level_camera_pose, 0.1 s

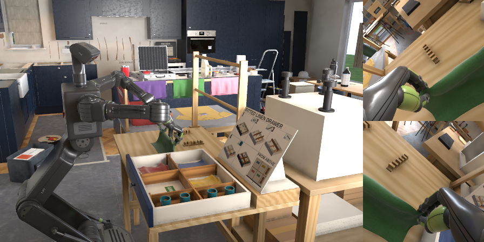R -35 623 1690, -7 100 -3, 94 8 35, 0, tips 16 39 124, 24 51 125, 5 48 125, -10 43 56, -22 42 51. L -116 628 1918, -9 100 -2, -96 -9 -28, 0, tips 16 -41 123, 23 -53 125, 6 -52 124, -10 -43 56, -22 -42 51. Base. Camera 717, 0 28 96, 100 0 0
R491656672493600497594508535000t500500500i500500500m500500500r500500500l500500500 L471657730491600498404491472000t500500500i500500500m500500500r500500500l500500500 B500500500

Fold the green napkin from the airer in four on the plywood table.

R494659673490599496593511534000t501515495i498492497m500494497l501499500 L474660730490599497405489472000t501487495i498508497m500505498
